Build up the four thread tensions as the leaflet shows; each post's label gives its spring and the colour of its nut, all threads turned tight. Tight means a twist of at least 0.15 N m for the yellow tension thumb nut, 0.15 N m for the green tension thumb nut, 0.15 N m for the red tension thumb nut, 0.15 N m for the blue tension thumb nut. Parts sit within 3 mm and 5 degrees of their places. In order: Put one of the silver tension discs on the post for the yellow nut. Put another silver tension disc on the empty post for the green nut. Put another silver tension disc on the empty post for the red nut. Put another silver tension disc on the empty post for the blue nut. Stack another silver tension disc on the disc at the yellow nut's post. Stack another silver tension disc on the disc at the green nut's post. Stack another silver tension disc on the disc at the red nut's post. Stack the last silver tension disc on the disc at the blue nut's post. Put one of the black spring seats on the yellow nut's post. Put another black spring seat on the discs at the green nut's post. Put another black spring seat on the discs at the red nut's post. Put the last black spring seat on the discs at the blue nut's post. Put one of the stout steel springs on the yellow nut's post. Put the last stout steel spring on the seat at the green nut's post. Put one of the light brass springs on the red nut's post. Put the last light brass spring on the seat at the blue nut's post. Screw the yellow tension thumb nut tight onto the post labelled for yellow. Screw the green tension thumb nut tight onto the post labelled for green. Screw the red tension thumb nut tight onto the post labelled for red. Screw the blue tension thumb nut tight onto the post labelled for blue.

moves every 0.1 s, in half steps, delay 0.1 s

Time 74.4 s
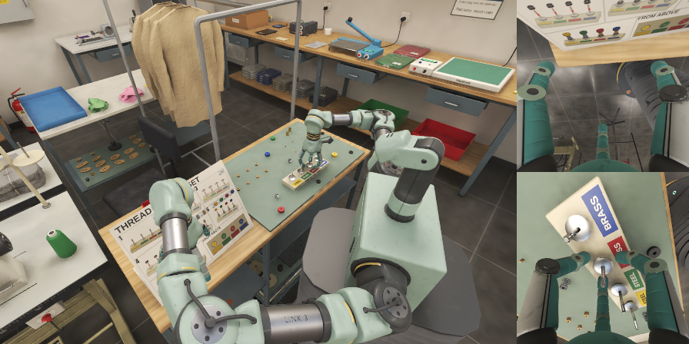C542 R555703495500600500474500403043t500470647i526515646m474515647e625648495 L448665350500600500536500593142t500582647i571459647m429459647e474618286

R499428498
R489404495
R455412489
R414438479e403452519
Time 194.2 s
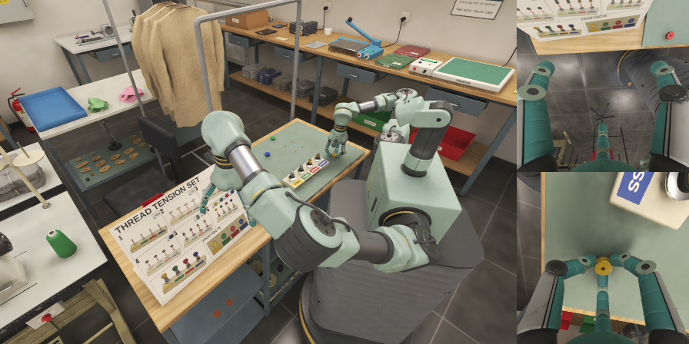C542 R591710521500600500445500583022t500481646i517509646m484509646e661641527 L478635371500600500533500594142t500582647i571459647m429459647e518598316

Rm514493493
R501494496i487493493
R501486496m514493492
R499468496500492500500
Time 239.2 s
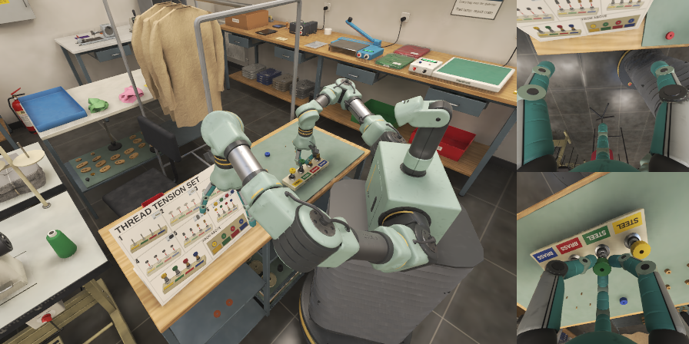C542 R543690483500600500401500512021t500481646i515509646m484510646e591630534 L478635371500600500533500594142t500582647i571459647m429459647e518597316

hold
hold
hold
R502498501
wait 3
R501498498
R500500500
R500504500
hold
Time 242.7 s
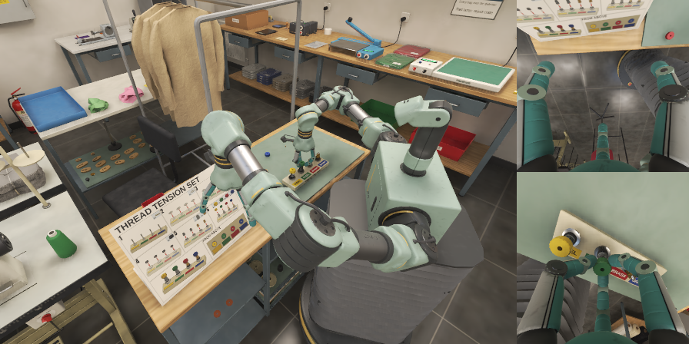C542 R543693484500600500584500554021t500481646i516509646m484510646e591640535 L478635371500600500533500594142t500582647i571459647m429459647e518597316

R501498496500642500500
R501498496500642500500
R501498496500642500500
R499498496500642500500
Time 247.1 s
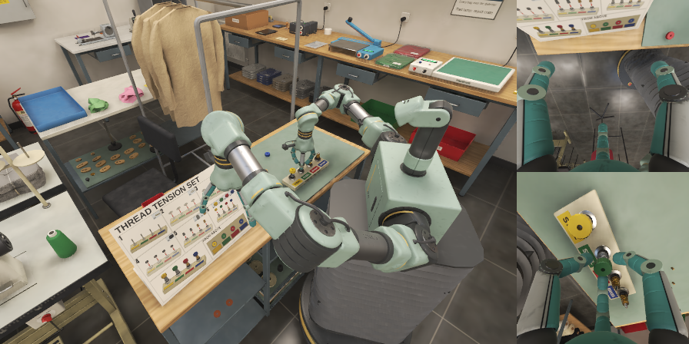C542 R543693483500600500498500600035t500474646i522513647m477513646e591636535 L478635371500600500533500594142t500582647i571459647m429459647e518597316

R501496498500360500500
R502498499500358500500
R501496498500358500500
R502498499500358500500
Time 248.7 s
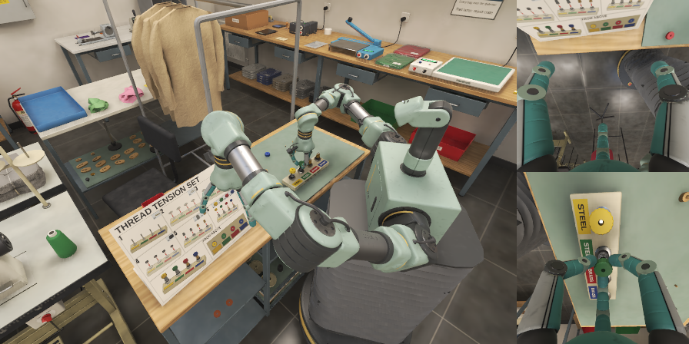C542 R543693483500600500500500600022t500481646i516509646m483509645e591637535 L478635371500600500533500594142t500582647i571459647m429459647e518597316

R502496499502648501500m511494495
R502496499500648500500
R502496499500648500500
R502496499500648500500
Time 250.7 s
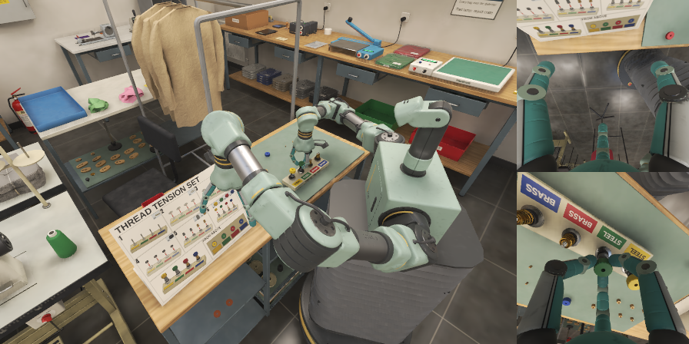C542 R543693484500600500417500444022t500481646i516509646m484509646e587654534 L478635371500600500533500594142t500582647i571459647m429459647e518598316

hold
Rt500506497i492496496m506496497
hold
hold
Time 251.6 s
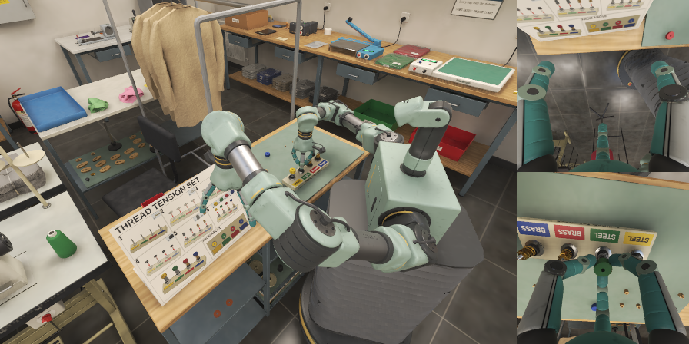C542 R543693483500600500407500463024t500480646i517509647m482509646e587655534 L478635371500600500533500594142t500582647i571459647m429459647e518598316

R502496499500374500500t500496499i503502499m497502499
R502498499500360500500t500497500m498502500
R502498499500354500500t500499500
R502498499500352500500t500499500i502501500m499501500
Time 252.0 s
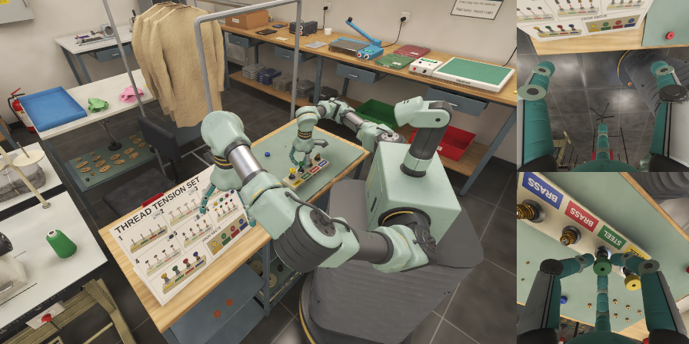C542 R543693483500600500450500413030t500476646i520511646m480511646e588651535 L478635371500600500533500594142t500582647i571459647m429459647e518598316

R502496499500352500500t500499501i502501501m498501501
R501498498499354502500i502501501
R501498498499354502500t500499501
R502498499500352500500i501501500m499501500
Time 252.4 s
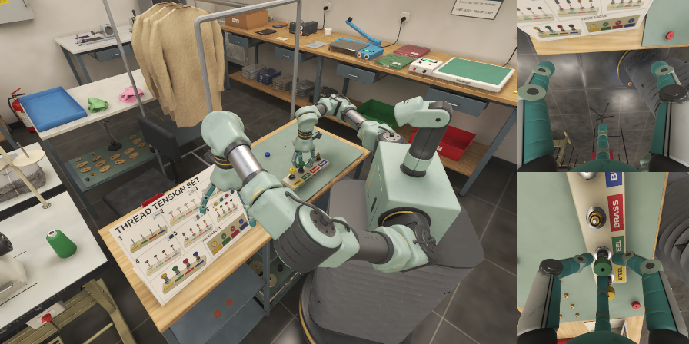C542 R543693483500600500530500404034t500475647i522512647m478512647e589647535 L478635371500600500533500594142t500582647i571459647m429459647e518598316

R502496499500352500500
R502496499500352500500
R502498499500354500500
R501498498499354502500
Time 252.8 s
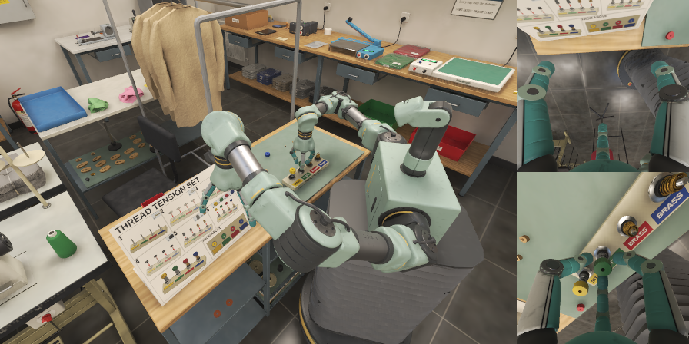C542 R543693483500600500590500457035t500475647i523513647m477513646e590644535 L478635371500600500533500594142t500582647i571459647m429459647e518598316

R502498499500354500500
R501496498499352502500e502474499
R502496499502352501500
R501496498499352502500
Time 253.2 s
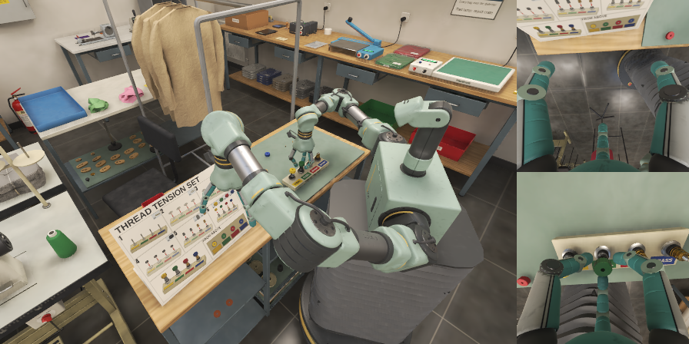C542 R543693483500600500593500537035t500475647i523513647m477513646e590640535 L478635371500600500533500594142t500582647i571459647m429459647e518597316

R502498499500352500500
R502498499500354500500
R502498499500354500500
R501496498500354500500
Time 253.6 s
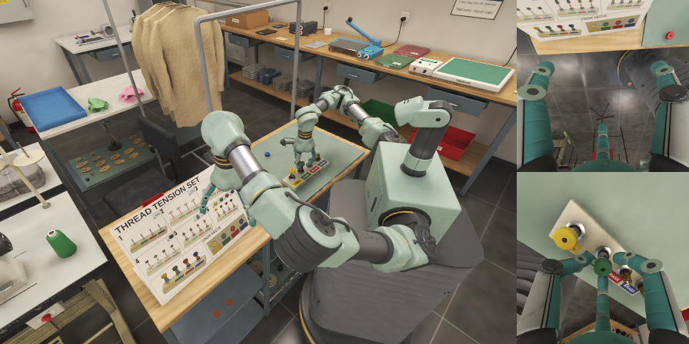C542 R543693483500600500536500593035t500475647i523513647m477513646e591637535 L478635371500600500533500594142t500582647i571459647m429459647e518597316

R501498498500352500500
R501496498500352500500
R502498499500352500500
R502496499499352502500
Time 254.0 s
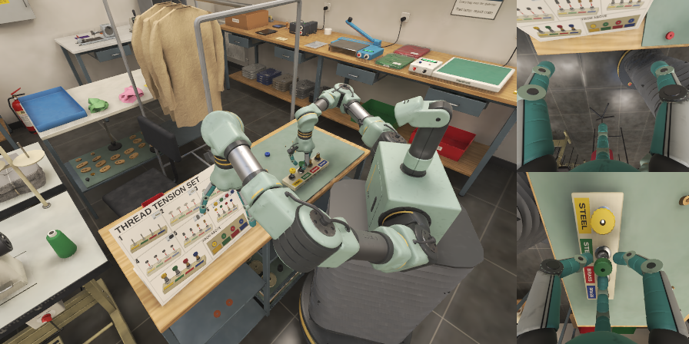C542 R543693483500600500456500590035t500475647i523513647m477513646e591635535 L478635371500600500533500594142t500582647i571459647m429459647e518597316

R502498499500352500500
R502498499500362500500t500505500i496498500m503498500
R501498498500402500500m504498500
R501498498500456500500t500506500i496498500m504498500
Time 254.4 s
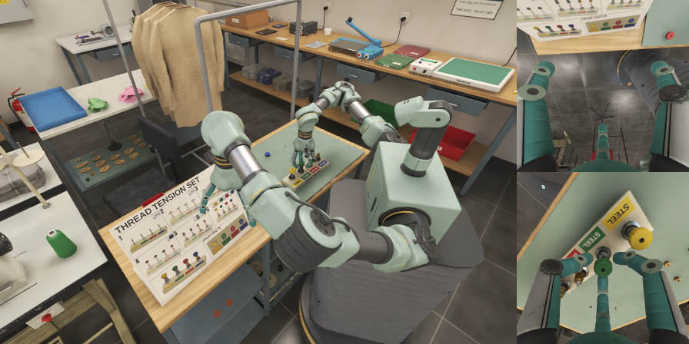C542 R543693483500600500405500531032t500477647i521512647m478512647e591633534 L478635371500600500533500594142t500582647i571459647m429459647e518597316

R501496498500528500500t500504500i495498500m504498500e496496499
R502498499500588500500t500501500i499500500m501500500
R502496499500626500500t500504498i495497498m504497498
R501498498500642500500t500506496i494496496m507496496
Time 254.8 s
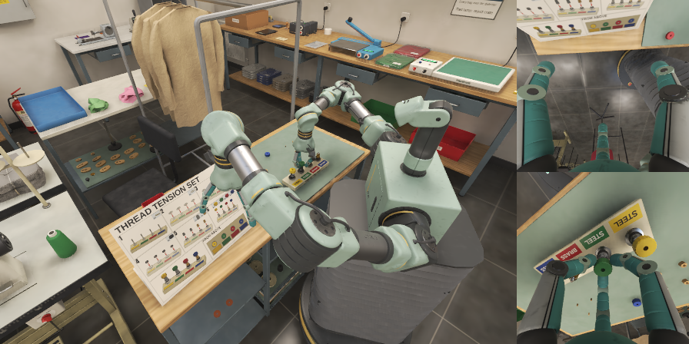C542 R543693483500600500411500545025t500480647i518510647m482511647e591633535 L478635371500600500533500594142t500582647i571459647m429459647e518597316

R501498498500646500500t500506497i494497497m506496497
R501498498500648500500t500506498i492498497m506496497
R502496499500648500500t500507498i491498497m507495497
R502496499502648501500t500508497i490497496m508494496
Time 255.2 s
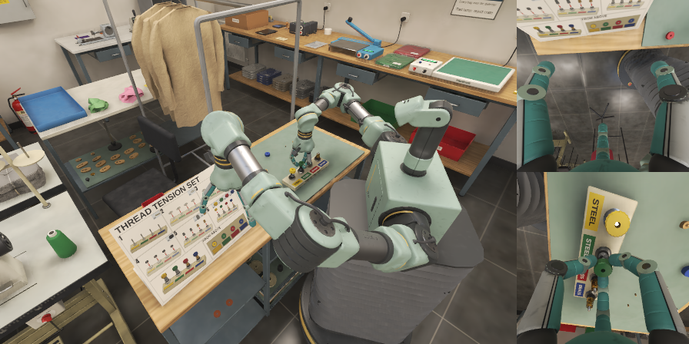C542 R543693483500600499471501596022t500482646i517509646m483510646e591636535 L478635371500600500533500594142t500582647i571459647m429459647e518597316

R502496499500648500500t500508496i489496495m510493495
R502496499500648500500t500509496i487495494m511493495
R502496499500648500500e494510498
R502496499500648500500m511493494
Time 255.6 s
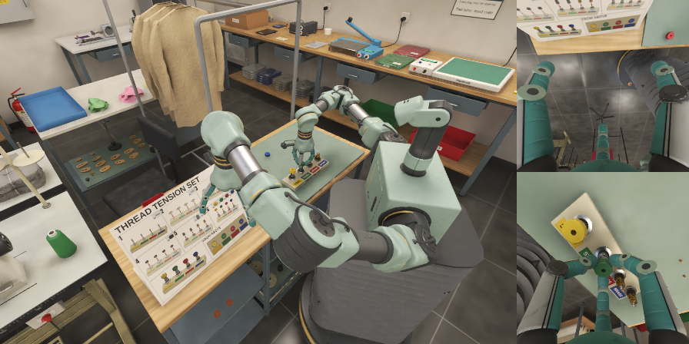C542 R543693483500600500551500586021t500482646i517509646m484510646e591639535 L478635371500600500533500594142t500582647i571459647m429459647e518597316

R502496499500648500500
R502496499500648500500
R502496499500648500500
R503496497500648500500
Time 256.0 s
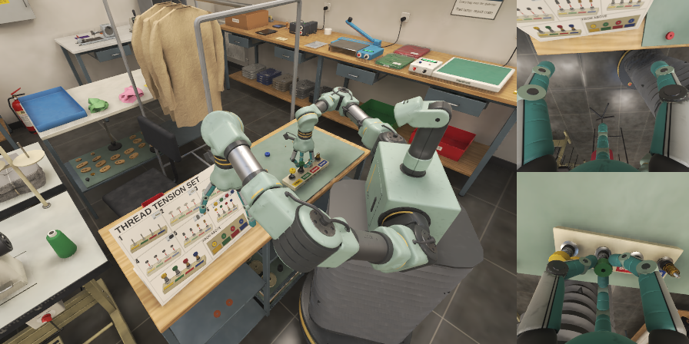C542 R543693484500600500598500521021t500482646i517509646m484510645e590642535 L478635371500600500533500594142t500582647i571459647m429459647e518598316

R503496497500648500500
R503496497500648500500
R503496497500648500500i487497494m510492495
R503496497500648500500
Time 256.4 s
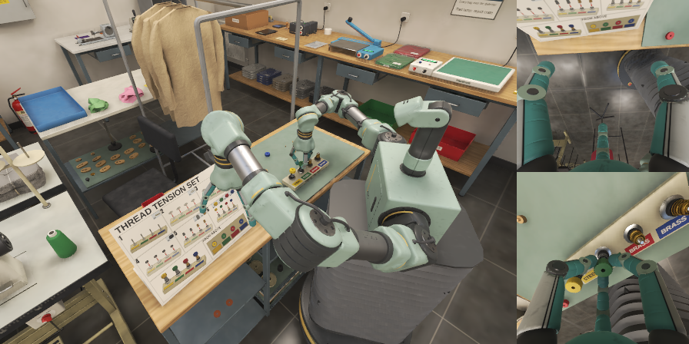C542 R543693484500600500582500442021t500482646i517508646m484510645e590645535 L478635371500600500533500594142t500582647i571459647m429459647e518598316

R501496496500648500500
R501496496498648499500
R501496496498648499500
R501496496500648500500
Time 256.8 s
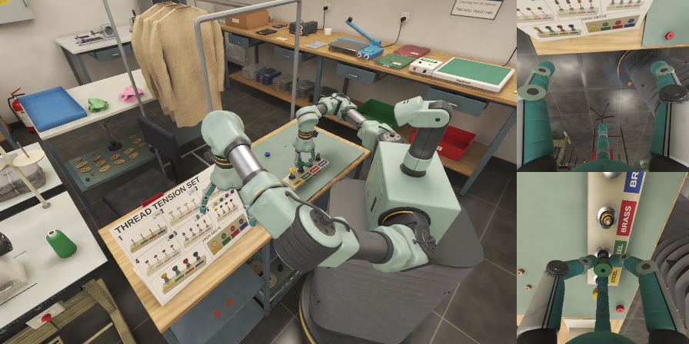C542 R543694484500600500513500401021t500482646i516509646m483509646e589649535 L478635371500600500533500594142t500582647i571459647m429459647e518598316

R501496496500648500500
R499496496500648500500e487522494
R499496498500648500500m512493494
R499496498500642500500
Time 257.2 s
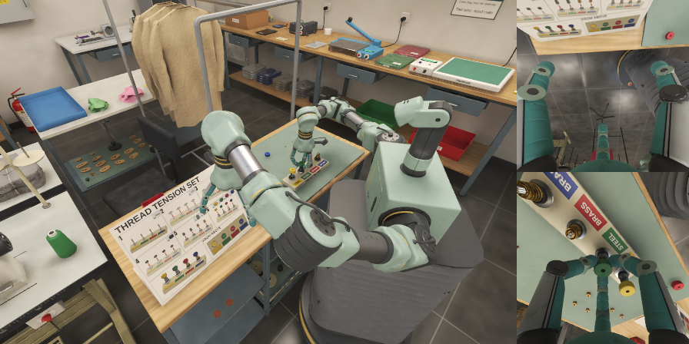C542 R544694483500600500436500423021t500482646i516509646m483509646e588653534 L478635371500600500533500594142t500582647i571459647m429459647e518597316

R501496498500602500500
R501496498500558500500
hold
Rt500506497i491499496m508496496
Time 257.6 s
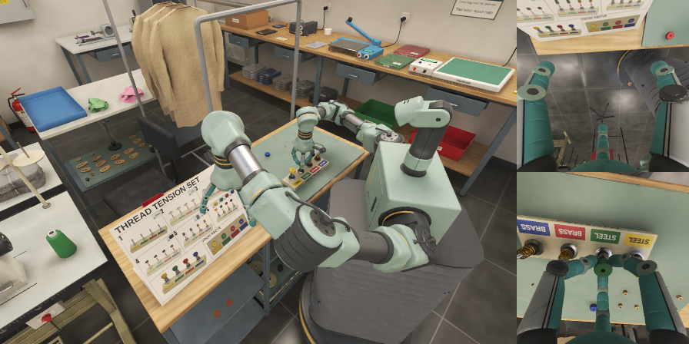C542 R544694483500600500405500468021t500482646i516509646m483510646e587655534 L478635371500600500533500594142t500582647i571459647m429459647e518597316

Rm508495496
Rt500507497i489498496m510494495
R501496498500498500500t500504499i494499498m505497498
R501496498500494500500t500501500i500499500m501500500
R501496498500468500500t500499500i501501500m499501500
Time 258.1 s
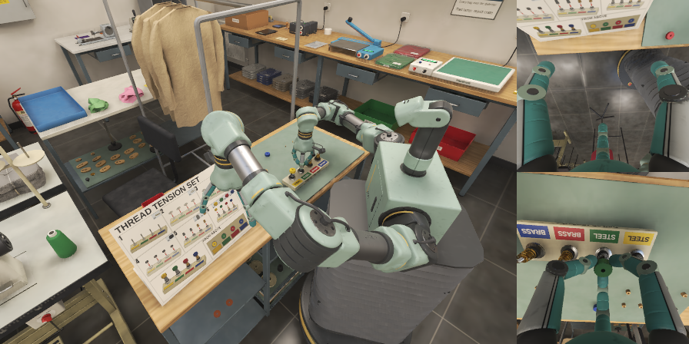C542 R544693483500600500405500468022t500481646i517509646m483510646e587655534 L478635371500600500533500594142t500582647i571459647m429459647e518597316

R501496498499426502500t500497500i502501500m498501500
R501498498499388502500t500496500i503502500m497502500
R501498498500364500500i503502500m497502500
R502498499500356500500t500497500m498501500
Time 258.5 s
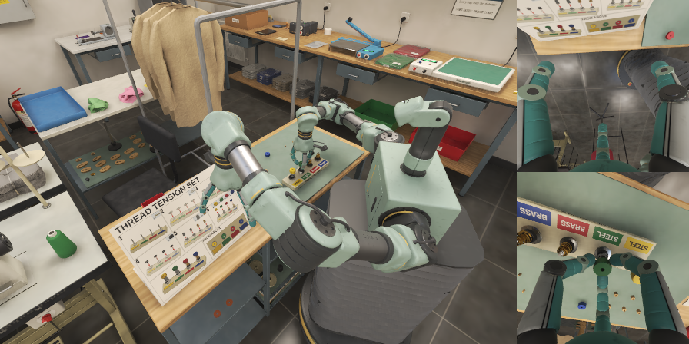C542 R543693483500600500426500433029t500477647i519511646m480511646e588652534 L478635371500600500533500594142t500582647i571459647m429459647e518597316

R502498499500354500500i502501500m499501500
R502498499500354500500i502501500m499501500
R502498499502352501500
R502496499502352501500t500499500
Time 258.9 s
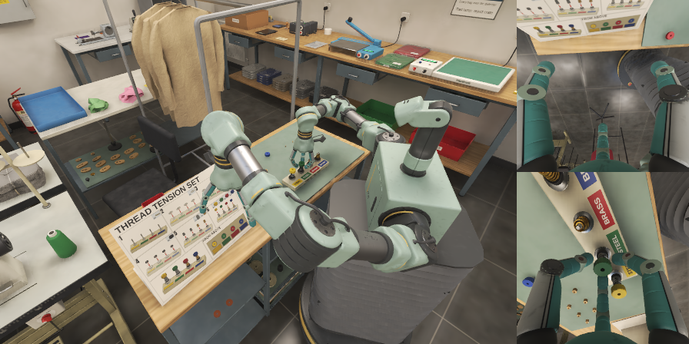C542 R543693483500600500497500400033t500475647i522512646m479512646e589648535 L478635371500600500533500594142t500582647i571459647m429459647e518597316

R502496499500352500500
R502496499500354500500
R502498499500354500500
R501498498500354500500
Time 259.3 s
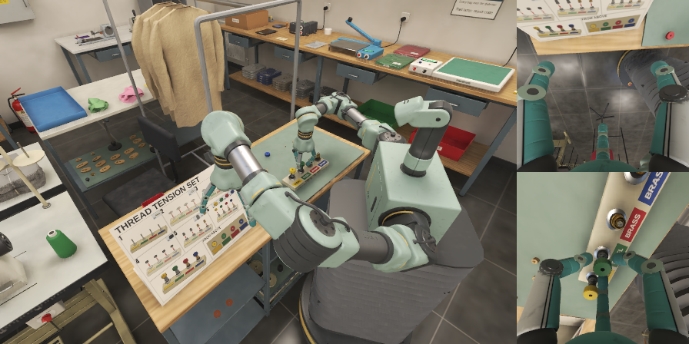C542 R543693483500600500572500430035t500474647i522512646m478513646e589645535 L478635371500600500533500594142t500582647i571459647m429459647e518597316

R501498498500352500500
R501498498500352500500
R502496499500352500500
R502496499499354502500
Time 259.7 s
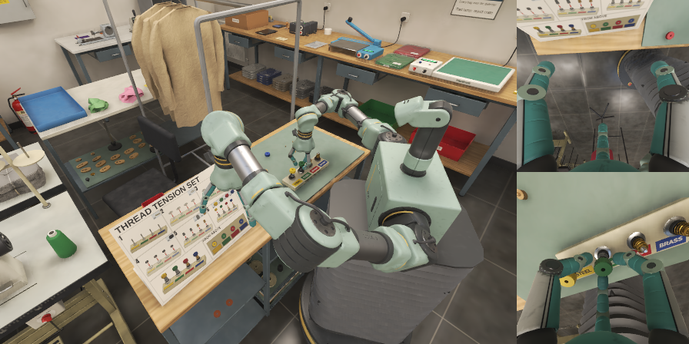C542 R543694483500600500600500505035t500474647i522512646m478513646e590642535 L478635371500600500533500594142t500582647i571459647m429459647e518597316

R502498499500354500500e501478498
R502498499500354500500
R501498498500352500500
R501496498500352500500
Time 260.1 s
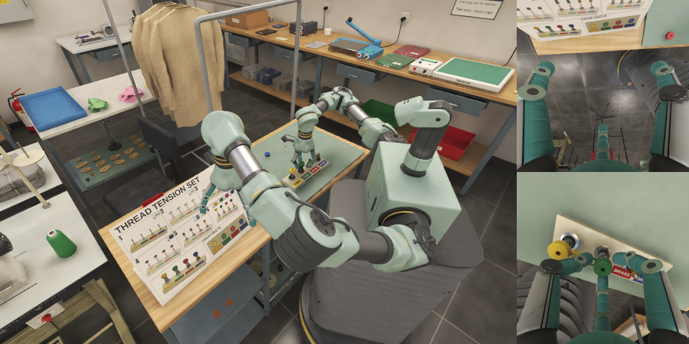C542 R543694483500600500565500576035t500474647i522512646m478513646e591638535 L478635371500600500533500594142t500582647i571459647m429459647e518597316

R501496498500352500500
R502496499500352500500
R502498499500352500500
R502498499500354500500
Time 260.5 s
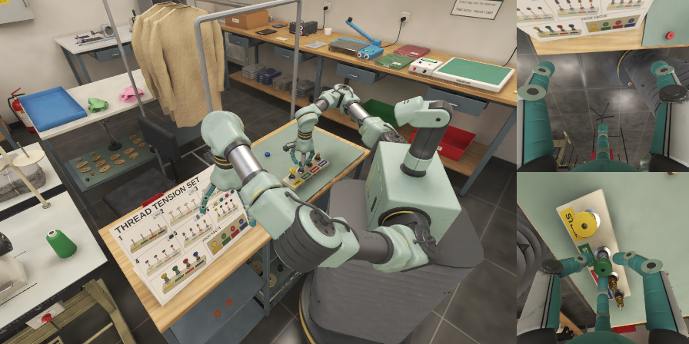C542 R543693483500600500487500599035t500474647i522512646m478513646e591636535 L478635371500600500533500594142t500582647i571459647m429459647e518597316

R501498498500354500500
R501498498500354500500
R502498499500352500500e499478496
R502498499500378500500t500506500i496498501m503498501
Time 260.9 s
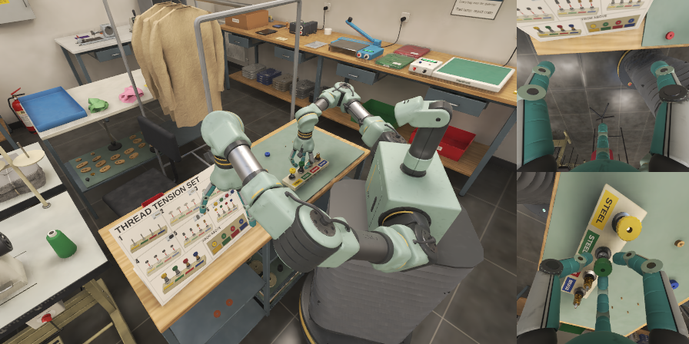C542 R543694483500600500419500559035t500474647i522512646m478513646e591634534 L478635371500600500533500594142t500582647i571459647m429459647e518597316

hold
R502496499500492500500t500506500i496498500m504498500
R501496498500560500500t500502499
R501496498500610500500t500504498i495497497m505497497
